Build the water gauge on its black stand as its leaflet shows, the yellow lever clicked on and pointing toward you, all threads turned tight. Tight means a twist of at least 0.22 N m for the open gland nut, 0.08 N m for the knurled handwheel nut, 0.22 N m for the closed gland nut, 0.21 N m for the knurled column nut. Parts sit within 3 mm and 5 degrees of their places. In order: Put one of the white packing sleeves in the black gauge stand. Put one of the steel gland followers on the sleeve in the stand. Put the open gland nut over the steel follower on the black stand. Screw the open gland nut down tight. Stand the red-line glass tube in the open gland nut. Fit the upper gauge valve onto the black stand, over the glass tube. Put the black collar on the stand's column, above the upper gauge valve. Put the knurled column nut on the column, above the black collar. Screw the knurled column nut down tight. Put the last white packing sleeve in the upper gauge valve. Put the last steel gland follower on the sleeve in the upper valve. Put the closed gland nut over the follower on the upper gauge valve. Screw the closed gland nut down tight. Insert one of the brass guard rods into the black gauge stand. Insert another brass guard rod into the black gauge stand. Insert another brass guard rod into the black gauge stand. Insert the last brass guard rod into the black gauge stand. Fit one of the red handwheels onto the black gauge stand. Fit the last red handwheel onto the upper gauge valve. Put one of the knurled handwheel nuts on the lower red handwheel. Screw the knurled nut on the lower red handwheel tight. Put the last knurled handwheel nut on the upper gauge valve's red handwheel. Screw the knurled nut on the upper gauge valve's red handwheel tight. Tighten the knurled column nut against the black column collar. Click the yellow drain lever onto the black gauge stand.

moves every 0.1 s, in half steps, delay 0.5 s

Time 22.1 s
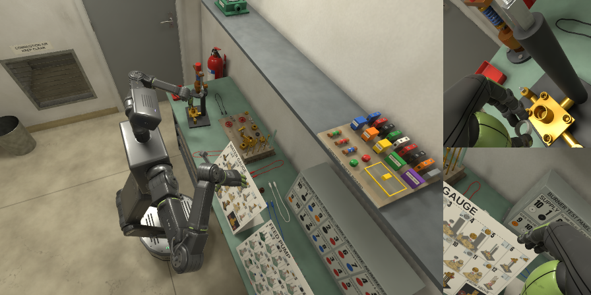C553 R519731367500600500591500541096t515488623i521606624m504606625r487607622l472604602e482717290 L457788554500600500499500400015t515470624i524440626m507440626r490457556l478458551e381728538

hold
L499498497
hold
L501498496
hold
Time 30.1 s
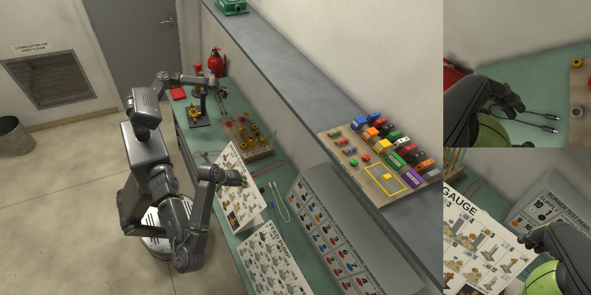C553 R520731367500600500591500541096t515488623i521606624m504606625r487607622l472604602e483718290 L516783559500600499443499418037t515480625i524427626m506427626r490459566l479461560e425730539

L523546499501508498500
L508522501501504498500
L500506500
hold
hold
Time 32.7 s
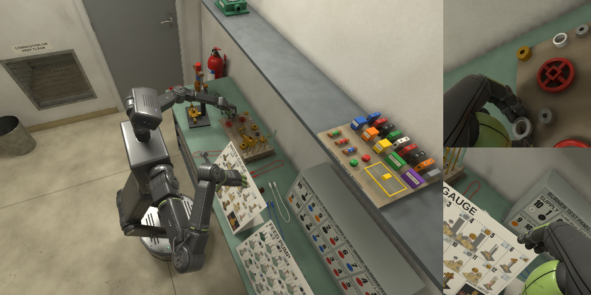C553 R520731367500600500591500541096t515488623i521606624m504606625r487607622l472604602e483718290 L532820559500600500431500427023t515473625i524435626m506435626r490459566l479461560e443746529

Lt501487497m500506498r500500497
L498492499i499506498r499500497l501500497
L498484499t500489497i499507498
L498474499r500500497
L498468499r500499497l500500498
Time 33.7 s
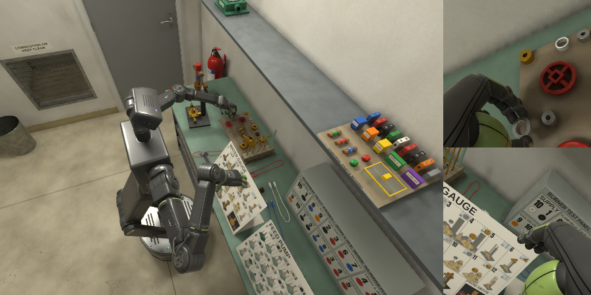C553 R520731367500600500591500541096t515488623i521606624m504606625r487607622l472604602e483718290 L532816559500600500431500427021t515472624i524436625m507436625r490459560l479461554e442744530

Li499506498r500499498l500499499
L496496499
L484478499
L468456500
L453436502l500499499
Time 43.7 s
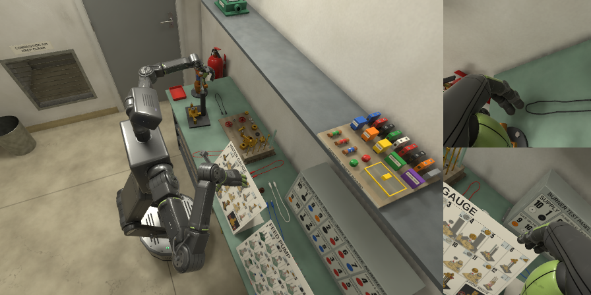C553 R520731367500600500591500541096t515488623i521606624m504606625r487607622l472604602e483718290 L489759585500600499430499428050t515486625i524421625m507420626r490460566l479461560e400721541

B500501496
B500502486
B499504472
B499506457
B499508445
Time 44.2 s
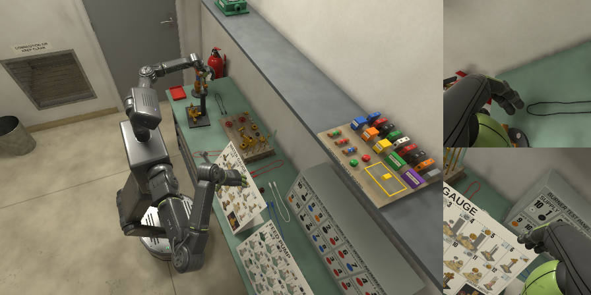C553 R520731367500600500591500541096t515488623i521606624m504606625r487607622l472604602e483718290 L489759585500600500430500428050t515486625i524421625m507420626r490460566l479461560e400721541

B499510436
B499511431
B499511430
B499510431
B499509435
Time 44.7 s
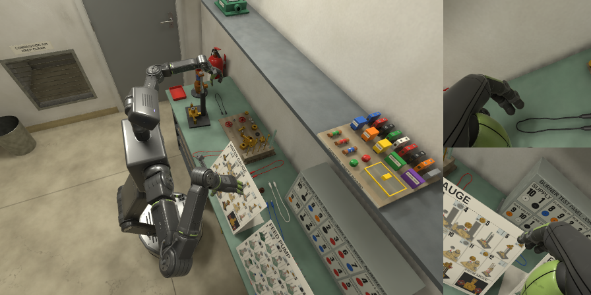C553 R513731357500600500596500529096t515488623i521606624m504606625r487607622l472604602e466718285 L509759577500600500422500438050t515486625i524421625m507420626r490460566l479461560e415721545

B500508443
B500507454
B499505467
B499503481
hold
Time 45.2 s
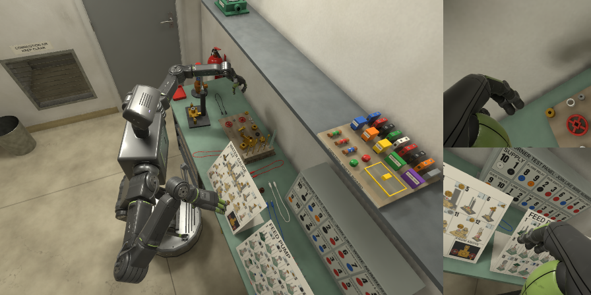C553 R494731340500600500600500503096t515488623i521606624m504606625r487607622l472604602e430718282 L547759553500600500408500460050t515486625i524421625m507420626r490460566l479461560e449721546

hold
hold
hold
hold
hold
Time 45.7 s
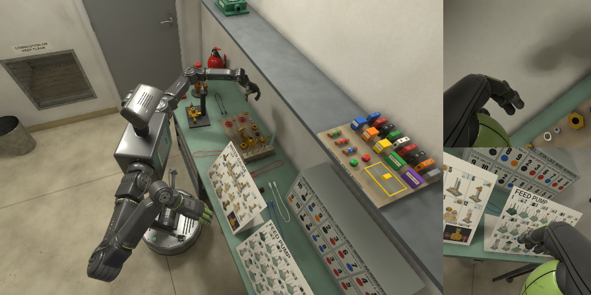C553 R485731334500600500600500492096t515488623i521606624m504606625r487607622l472604602e416718284 L561759540500600500405500470050t515486625i524421625m507420626r490460566l479461560e462721544

L489520506
L484548511500498500500
L486576511
L493592505
L498600500
L502600498
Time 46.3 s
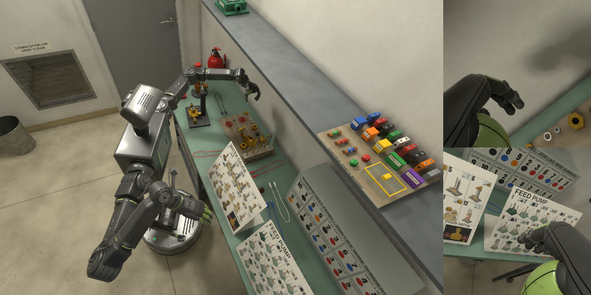C553 R485731334500600500600500493096t515488623i521606624m504606625r487607622l472604602e416718284 L561760540500600500405500470050t515486625i524421625m507420626r490460566l479461560e461722545

L511598492
L526592487
L547580479502500498500
L562564472e573522456
L554544474
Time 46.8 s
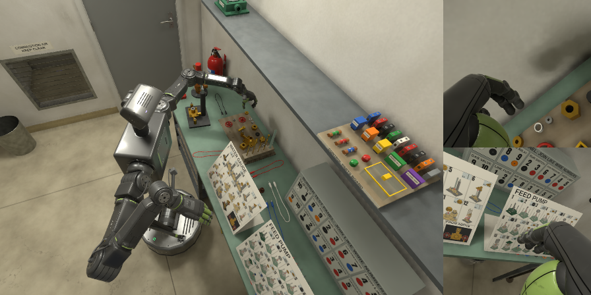C553 R485731334500600500600500493096t515488623i521606624m504606625r487607622l472604602e416718284 L559783542499600500405499469050t515486625i524420625m507420626r490460566l479461560e460727545

L539526480
L517512491
hold
hold
hold
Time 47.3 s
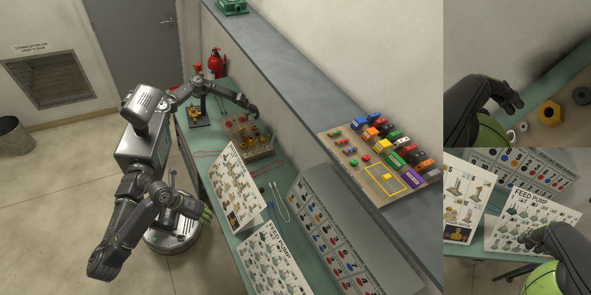C553 R485731334500600499600500493096t515488623i521606624m504606625r487607622l472604602e416717284 L570806537500600500405500469050t515486625i524420625m507420626r490460566l479461560e476734536

hold
hold
L501510496500502500500
L502524491500504500500
L502540489500504500500
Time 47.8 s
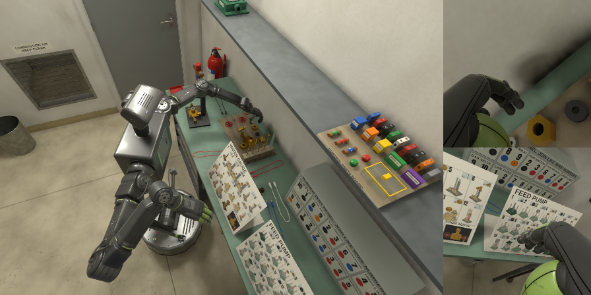C553 R485731334500600500600500493096t515488623i521606624m504606625r487607622l472604602e416718284 L574809535500600500405500469050t515486625i524421625m507420626r490460566l479461560e478735534

L502546491500504500500
L501540494
L500526498
L498512500
hold
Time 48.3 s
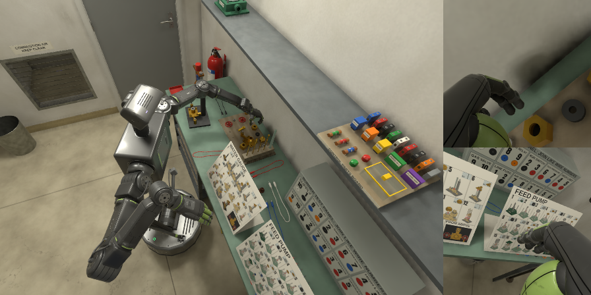C553 R485731334500600500600500493096t515488623i521606624m504606625r487607622l472604602e416718284 L575813534500600500404500471050t515486625i524420625m507420626r490460566l479461560e480738532

hold
hold
L498496500
L498492500t500495500i500505500m500505500
hold
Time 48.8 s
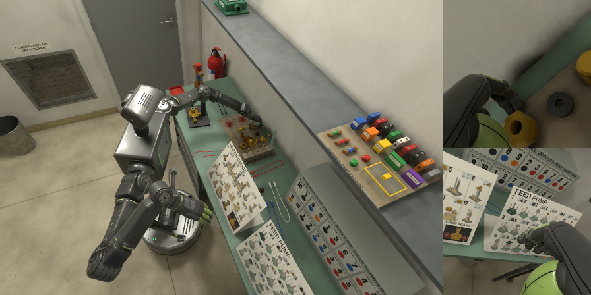C553 R485731334500600500600500493096t515488623i521606624m504606625r487607622l472604602e416718284 L575821533500600500404500472050t515486625i524421625m507420625r490460566l479461560e482741530

L498494498t500495500i500505500m500505500
Lt500495500i500505500m500505500
L498496500t500495500i500505500m500505500
Li500505500m500505500
Lt500500499i500505500m500501500
Lt500495499i499502500m500502499
